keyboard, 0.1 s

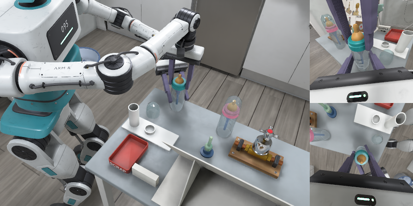R 109 640 727, 0 100 0, -92 -1 38, 55. L 111 711 716, 21 44 -87, -97 0 -23, 57. Base. Camera 773, 2 72 70, 100 -2 0

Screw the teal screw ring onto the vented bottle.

R> z13 L> x4
